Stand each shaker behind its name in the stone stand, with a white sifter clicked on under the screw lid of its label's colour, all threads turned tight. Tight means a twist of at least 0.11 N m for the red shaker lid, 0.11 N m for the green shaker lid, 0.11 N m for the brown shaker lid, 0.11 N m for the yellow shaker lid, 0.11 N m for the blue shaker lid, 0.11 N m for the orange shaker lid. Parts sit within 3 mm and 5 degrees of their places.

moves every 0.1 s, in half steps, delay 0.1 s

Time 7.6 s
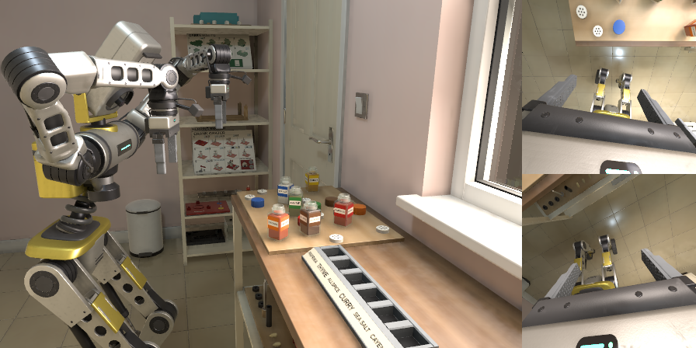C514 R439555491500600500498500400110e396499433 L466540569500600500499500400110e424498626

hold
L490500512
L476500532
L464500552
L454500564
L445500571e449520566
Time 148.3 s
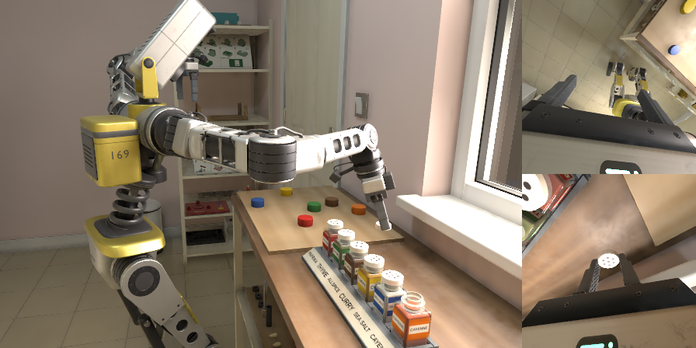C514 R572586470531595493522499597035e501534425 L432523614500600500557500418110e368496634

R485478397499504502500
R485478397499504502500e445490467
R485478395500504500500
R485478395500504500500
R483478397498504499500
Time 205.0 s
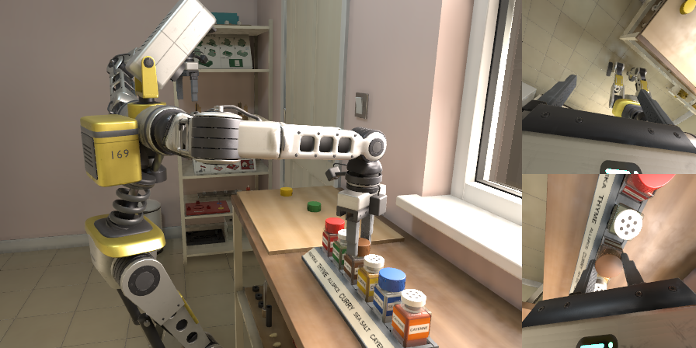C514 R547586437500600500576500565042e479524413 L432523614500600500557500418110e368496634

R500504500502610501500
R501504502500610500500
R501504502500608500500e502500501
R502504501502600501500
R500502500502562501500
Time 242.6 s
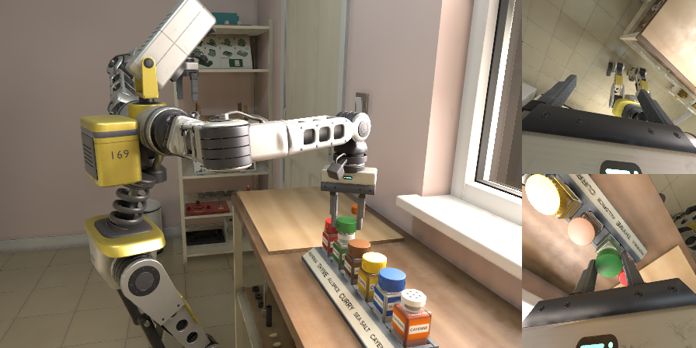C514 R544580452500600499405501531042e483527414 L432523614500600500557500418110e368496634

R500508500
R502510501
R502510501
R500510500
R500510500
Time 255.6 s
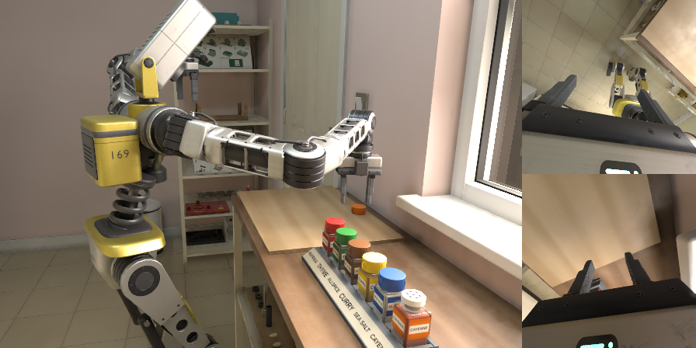C514 R562585508499600500600501500056e519544449 L432523614500600500557500418110e368496634

R530526595501488498500
R530526595501488498500
R530526595500488500500
R530524590500490500500
R528524581501492498500
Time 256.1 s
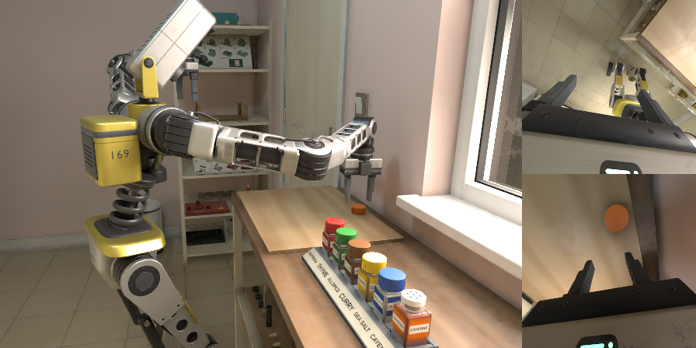C514 R571592535499600500599501512056e526547476 L432523614500600500557500418110e368496634

R523518563502494499500
R516512544502496499500
R510508524501498498500
hold
hold
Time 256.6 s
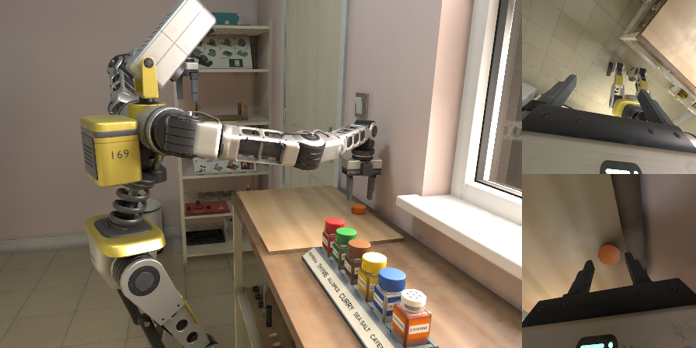C514 R575595548499600500599501516056e526546496 L432523614500600500557500418110e368496634

hold
R500520500
R500538500
R500542500
R500534500
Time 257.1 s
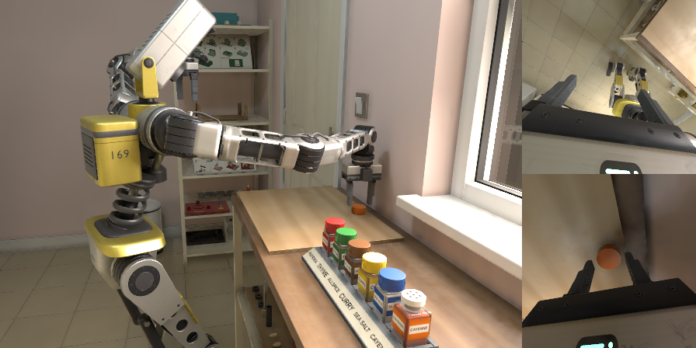C514 R575601548499600500599501516056e525547496 L432523614500600500557500418110e368496634

R498524499
R498514499
R500506500
hold
hold
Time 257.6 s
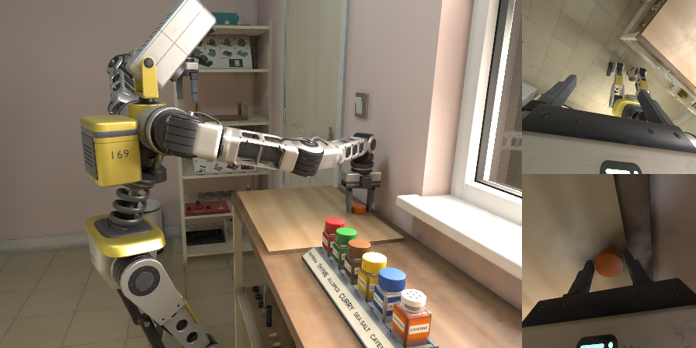C514 R575605548499600500599501516056e525550496 L432523614500600500557500418110e368496634

hold
R500500500500500500460
R500500500500500500460
R500500500500500500460
R500500500500500500490
R500500500500500500490
R500498500500500500490
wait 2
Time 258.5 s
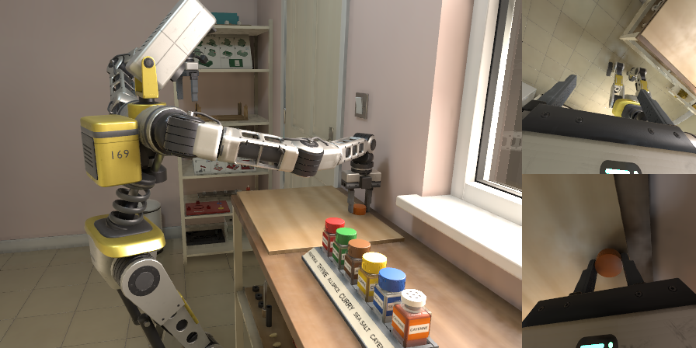C514 R575605548499600500599501516043e525550496 L432523614500600500557500418110e368496634

hold
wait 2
R501478496
R499454489500498500500
R495442467500486500500
R494442442500472500500
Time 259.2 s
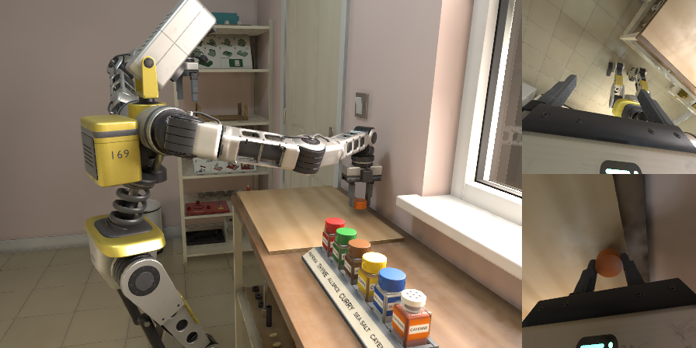C514 R575598546500600500598500518043e526548494 L432523614500600500557500418110e368496634

R494452421500466500500
R489466411499464502500
R489478405499462502500
R489482403499462502500
R489486403499462502500
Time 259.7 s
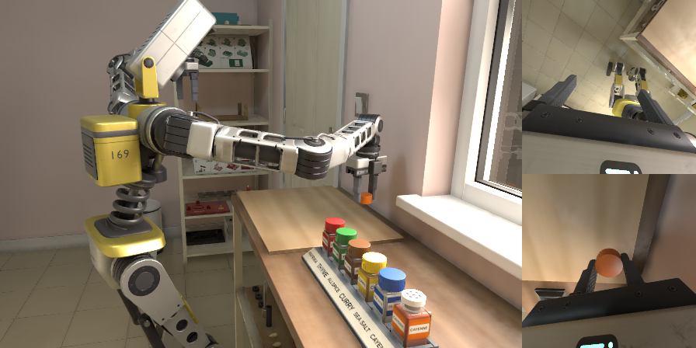C514 R573588522500600500587500550043e526545471 L432523614500600500557500418110e368496634

R491488405500464500500
R491486405500464500500
R489486403499462502500
R489486403499462502500
R491486403500464500500
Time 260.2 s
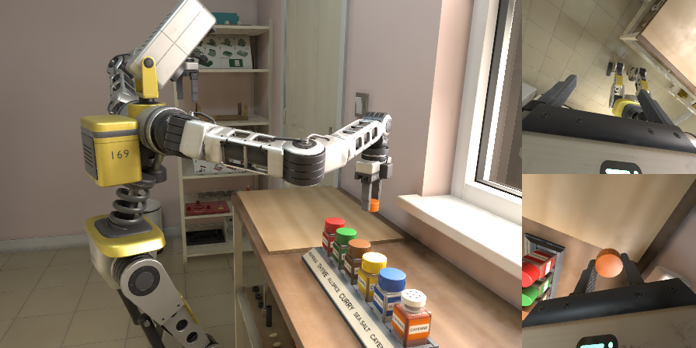C514 R569584495499600500563500578043e519542448 L432523614500600500557500418110e368496634

R491488403500464500500
R489488405500462500500
R489486405500462500500
R491486403500464500500
R491486403498464499500
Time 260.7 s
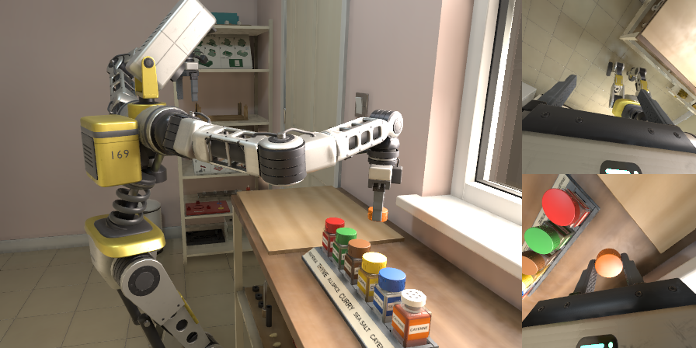C514 R566580469500600500532500595043e508537431 L432523614500600500557500418110e368496634

R489486403498462499500
R489486405499462502500
R491486403499462502500
R491486403500462500500
R489486405500462500500
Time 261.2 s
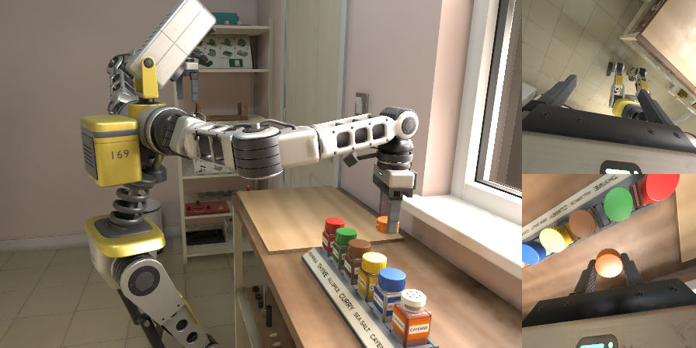C514 R563576442499600500496500600043e496531422 L432523614500600500557500418110e368496634

R489486403498462499500
R489488403498462499500
R491488403500464500500
R491488403500464500500e491502495
R489490405498462499500
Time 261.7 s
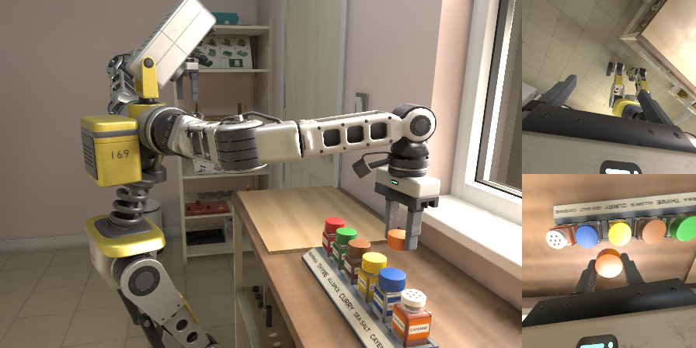C514 R560573414499600500462500592043e489528417 L432523614500600500557500418110e368496634

R489496405498462499500
R491512412498464499500
R493526425500468500500
R495534453498480499500
R500536479498492499500
